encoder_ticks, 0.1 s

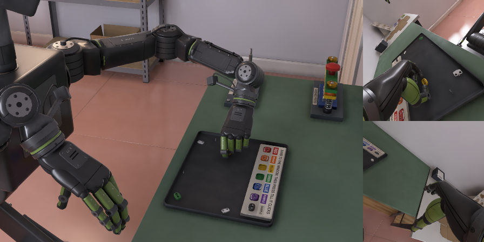R joints 113 72 -74 128 -92 94 -125, 384 -273 211, 0 0 -100, 100 0 0, 96, tips 15 -12 123, 21 106 124, 4 106 125, -13 107 122, -28 104 102. L joints 88 55 -92 78 127 -74 -76, 498 262 4, 0 -3 -100, 4 100 -3, 10, tips 18 -30 107, 18 -63 108, 6 -46 62, -10 -43 56, -22 -42 51. Torso joints 249. Base. Camera 745 -843 789, -28 81 -52, 94 33 0
3337,2869,1202,3501,1001,3123,623,96,15,-12,123,21,106,124,4,106,125,-13,107,122,-28,104,102,3047,2671,1000,2933,3491,1209,1179,10,18,-30,107,18,-63,108,6,-46,62,-10,-43,56,-22,-42,51,249,0,0,2048

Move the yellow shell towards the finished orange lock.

3337,2869,1202,3501,1001,3123,623,96,15,-12,123,21,106,124,4,106,125,-13,107,122,-28,104,102,3044,2671,1000,2933,3490,1212,1178,0,18,-33,105,19,-58,105,6,-45,63,-10,-43,55,-22,-42,51,249,0,0,2048
